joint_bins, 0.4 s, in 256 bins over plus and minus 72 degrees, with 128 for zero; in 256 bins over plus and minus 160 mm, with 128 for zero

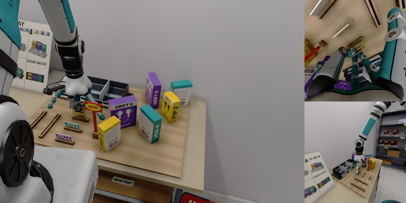R joints -7 46 107 0 28 17, 559 66 72, 0 0 -100, 98 -17 0, 1, tips 0 -8 147, 102 -33 138, 6 6 149, -7 7 147, -104 -34 137. Torso joints 837. Base. Camera -67 -183 637, 78 -3 -63, 3 -100 9

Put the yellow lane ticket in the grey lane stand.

121 134 104 127 145 137 0 128 128 128 126 128 129 128 128 128 128 128 128 131 129 130 128 128 128 128
